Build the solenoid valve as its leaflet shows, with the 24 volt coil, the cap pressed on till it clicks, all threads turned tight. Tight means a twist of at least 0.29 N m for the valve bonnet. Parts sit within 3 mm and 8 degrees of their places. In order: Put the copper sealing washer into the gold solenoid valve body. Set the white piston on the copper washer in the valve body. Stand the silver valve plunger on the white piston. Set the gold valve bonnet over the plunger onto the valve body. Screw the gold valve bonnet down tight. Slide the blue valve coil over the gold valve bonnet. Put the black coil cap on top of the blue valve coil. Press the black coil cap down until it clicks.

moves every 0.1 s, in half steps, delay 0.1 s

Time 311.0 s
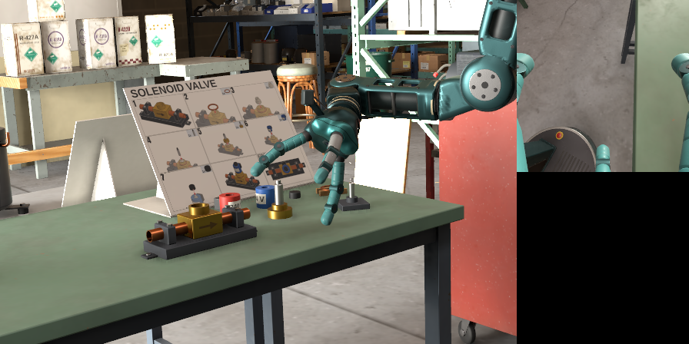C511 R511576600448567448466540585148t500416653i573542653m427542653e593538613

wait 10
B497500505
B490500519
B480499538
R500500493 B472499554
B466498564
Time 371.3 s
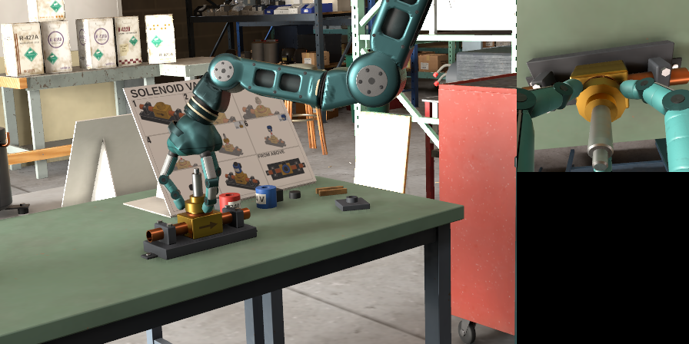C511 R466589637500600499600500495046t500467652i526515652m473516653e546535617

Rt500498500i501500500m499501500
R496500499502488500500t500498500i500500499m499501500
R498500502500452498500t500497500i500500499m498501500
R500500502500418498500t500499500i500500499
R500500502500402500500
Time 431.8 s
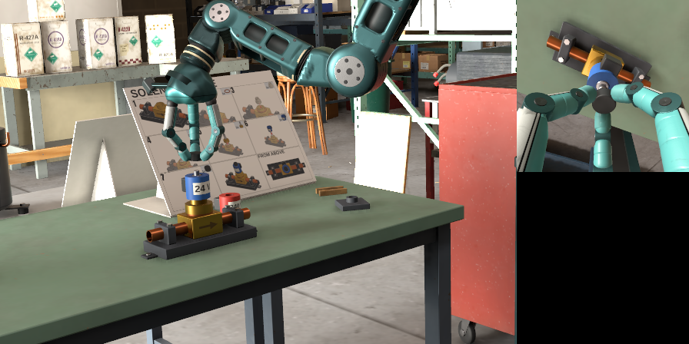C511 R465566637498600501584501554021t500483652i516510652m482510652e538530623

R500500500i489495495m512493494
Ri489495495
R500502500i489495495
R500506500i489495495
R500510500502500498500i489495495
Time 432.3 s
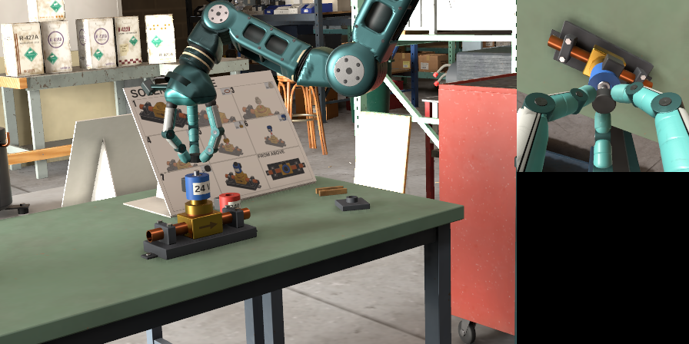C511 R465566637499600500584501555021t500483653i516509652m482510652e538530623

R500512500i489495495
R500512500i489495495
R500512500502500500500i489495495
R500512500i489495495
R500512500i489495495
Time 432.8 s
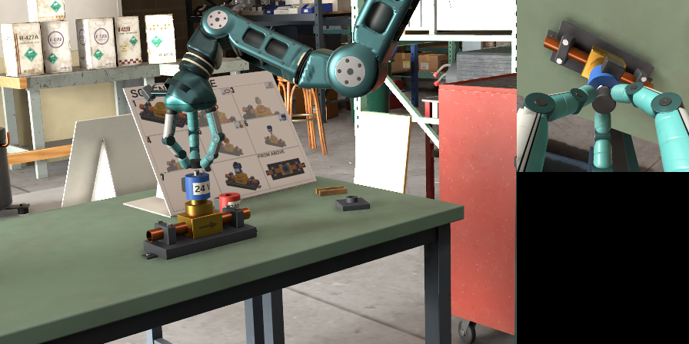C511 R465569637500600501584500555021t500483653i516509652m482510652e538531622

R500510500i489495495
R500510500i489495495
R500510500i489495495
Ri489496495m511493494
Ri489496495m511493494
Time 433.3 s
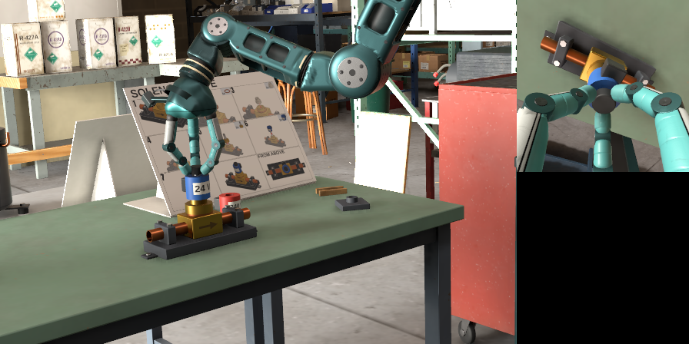C511 R465572637500600501584500555021t500483653i516510652m483510652e539531622

Ri489496495
Ri489496495m511493495
Rt500504498i494498497m506496497
Rt500501500i499500500m501500500
Rt500499500i501500500m499500500
Rt500498500i501501500m499501500
Rt500498500i502501500m498501500
Rt500497500i502501500m498501500
Rt500494500i504502500m496502500
Rm498501500
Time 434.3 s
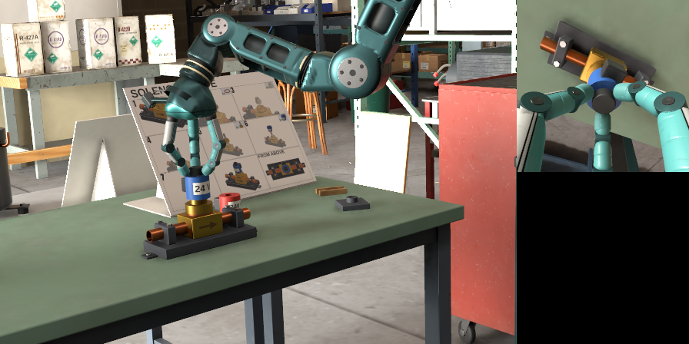C511 R465572637499600501584500555028t500479653i519511653m479512653e539531622

Ri502501500
hold
R500492500
R500476500498500500500
R505468505
R517476512498500498500
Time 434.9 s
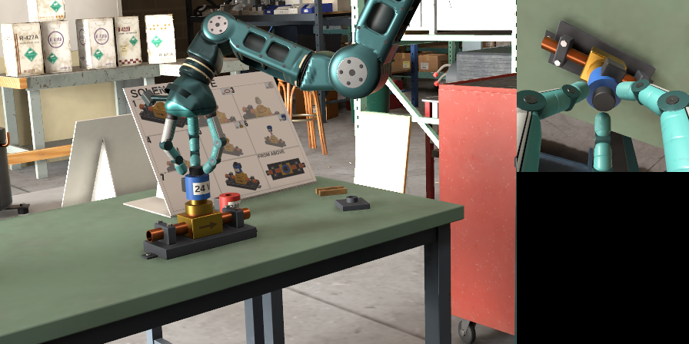C511 R465570637499600501584500555034t500475653i522513653m478513653e539531622

R526488518498500498500
R526498516
R519504511
R509510507
R504514503
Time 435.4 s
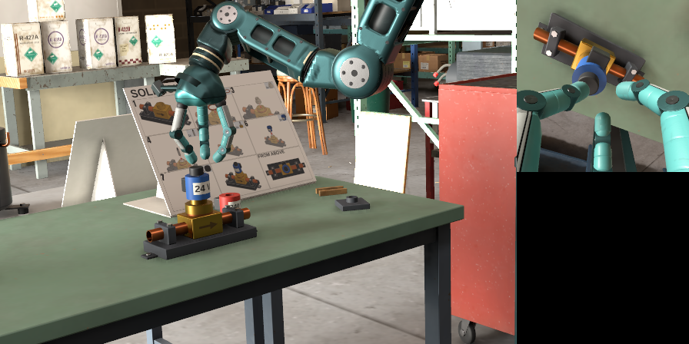C511 R469567640500600500584500555034t500475653i522513653m478513653e541532623

R500516500
R500516500
R502520500t500499500
R502520500
R502518502t500498501
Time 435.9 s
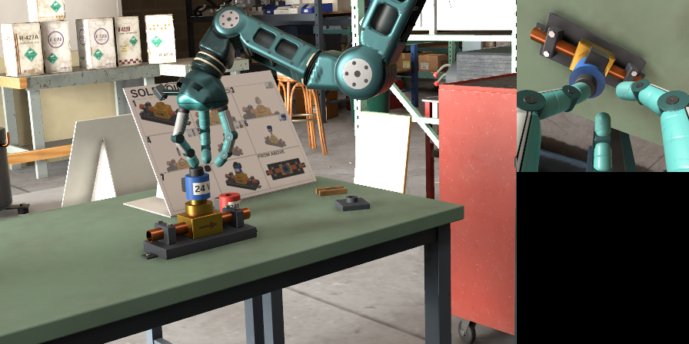C511 R470569640499600500584501555033t500476652i522513653m478513653e542532623

Rt500497502
hold
Rt500496502
R504510503t500495503
R504498503
R504480501502500498500t500489502i505503500m495503500
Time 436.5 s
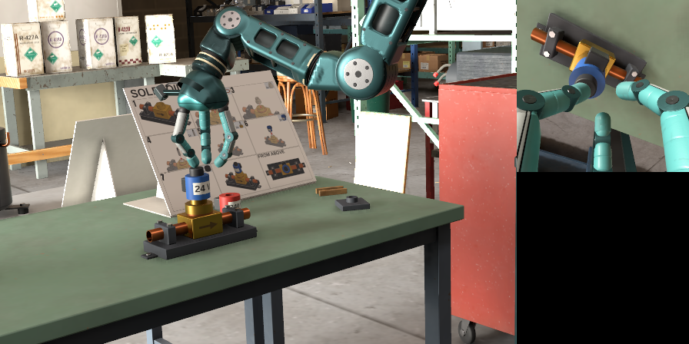C511 R470569640499600499584502555033t500475652i522513653m478513653e542532623

R502458498502500502500t500482501i510506500m490506500
R509450495505500511500t500485499i513507500m488507500
R521456493507500521500t500494499
R532466490510500530500
R532470490510500534500
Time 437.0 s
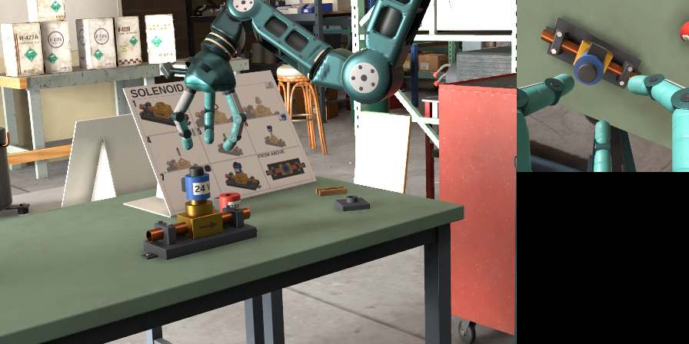C511 R473560639489599503583508555064t500458653i534520653m466520653e545534622

R531472492510500534500
R529472492512500534500
R529472492512500534500
R530472490512500534500
R528472490510500532500
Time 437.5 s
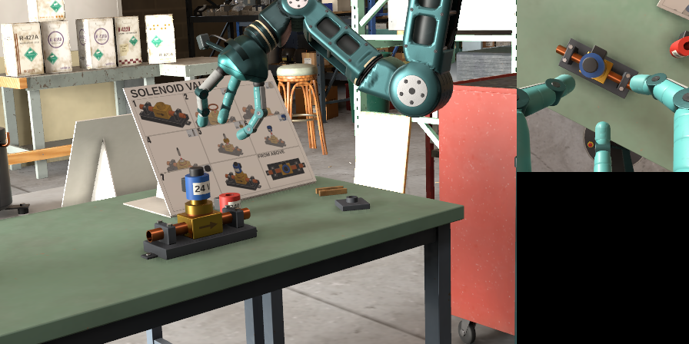C511 R480552638459590513578527557065t500459653i535520653m465520653e564539614

R525476491509500527500
R519482494507500523500
R512488498504500517500
R506494499503500508500
R502498500
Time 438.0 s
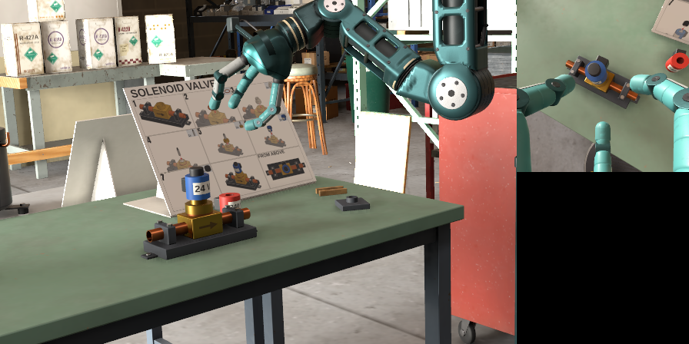C511 R484546636442579518571539559065t500459653i535520653m465520653e578540605

hold
hold
hold
hold
hold
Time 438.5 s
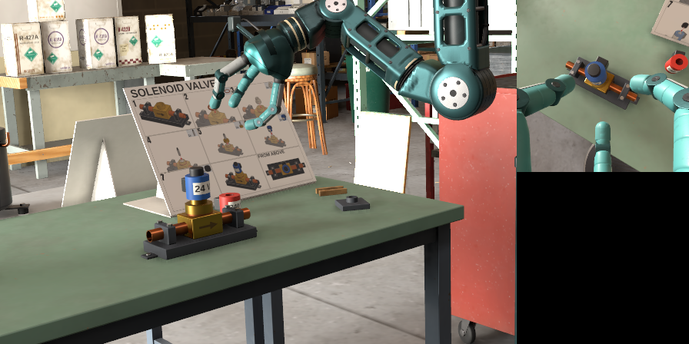C511 R484546636441579518571539559065t500459653i535520653m465520653e579540605

hold
hold
hold
hold
hold
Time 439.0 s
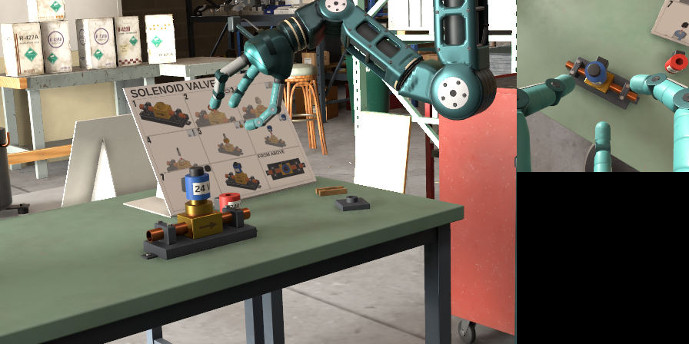C511 R484546636442579518571539559065t500459653i535520653m465520653e579540605

done
